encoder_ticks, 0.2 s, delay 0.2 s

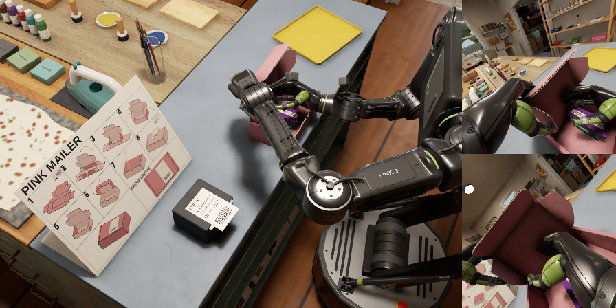R joints 5 6 -41 116 -58 -53 145, 498 -24 965, 82 56 -4, 56 -83 -1, 53, tips 15 14 124, 21 80 125, 4 83 126, -13 81 122, -28 83 110. L joints 86 38 -84 89 102 -42 3, 548 26 1016, -7 -39 -92, -68 69 -24, 70, tips 17 -4 125, 21 -89 125, 4 -89 126, -12 -90 122, -27 -90 109. Torso joints 408. Base. Camera 341 941 1955, 18 -59 -79, -96 -28 -1
2099,2112,1580,3368,1389,1442,3695,53,15,14,124,21,80,125,4,83,126,-13,81,122,-28,83,110,3023,2478,1097,3066,3208,1576,2085,70,17,-4,125,21,-89,125,4,-89,126,-12,-90,122,-27,-90,109,408,0,0,2048

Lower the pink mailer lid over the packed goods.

2090,2111,1582,3347,1338,1467,3751,53,15,14,124,21,80,125,4,81,126,-13,81,122,-27,83,110,3003,2491,1126,3021,3252,1544,2006,67,17,-7,124,21,-89,126,4,-90,126,-12,-90,122,-27,-92,109,408,0,0,2048
